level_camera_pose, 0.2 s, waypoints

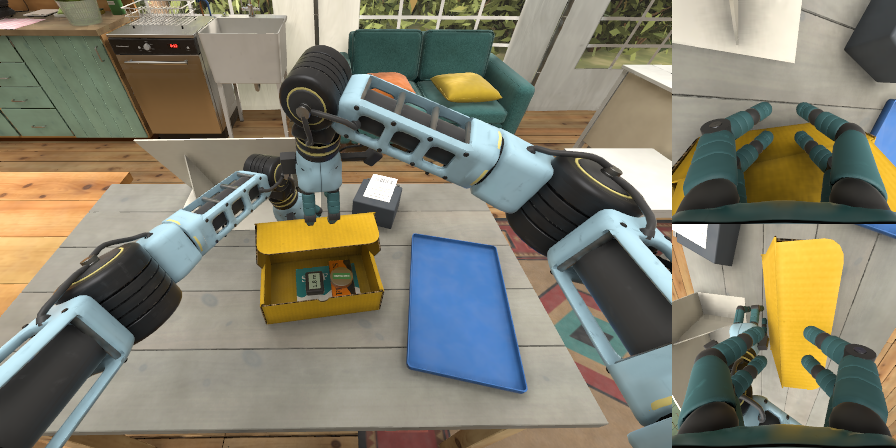R -26 344 385, -3 98 22, 12 22 -97, 40, tips 19 -28 131, 19 28 131, -19 28 131, -19 -28 131. L -67 538 507, 27 94 21, 94 -30 13, 24, tips 19 20 131, 19 -20 131, -19 -20 131, -19 20 131. Base. Head -6 46. Camera 1394, 1 71 70, 100 -1 0
R494586346497598522512522403040t500500500i500500500m500500500r500500500 L483634377527594521594470513024t500500500i500500500m500500500r500500500 B500500500 E500500

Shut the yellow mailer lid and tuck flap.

R492586346497598521514521403040 L483635376527594521594469513025t500500501m500499500r500501499
